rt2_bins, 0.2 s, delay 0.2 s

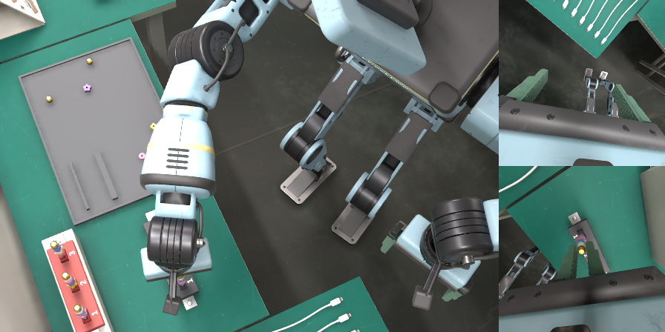R 656 -31 901, 1 0 -100, 78 -62 0, 17. L 426 284 1056, 0 0 -100, 0 -100 0, 110. Base. Camera 833 216 2099, -32 -22 -92, -64 76 4

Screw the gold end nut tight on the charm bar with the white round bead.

0 128 128 129 128 128 211 215 128 128 128 128 128 128 0 128 128 128
